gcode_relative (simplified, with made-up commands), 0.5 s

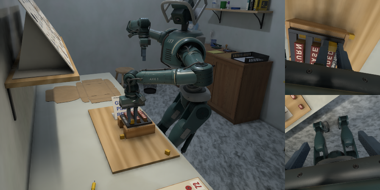R 272 -50 290, 0 0 -100, 0 -100 0, 110. L 360 440 101, 0 0 -100, 95 30 0, 19. Base. Camera 386 1398 628, -7 -92 -39, -100 7 1

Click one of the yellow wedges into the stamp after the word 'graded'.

T2 G91 G1 X0.3 Y-0.9 Z-8.7 A0.0 B0.0 C0.0 S9.7
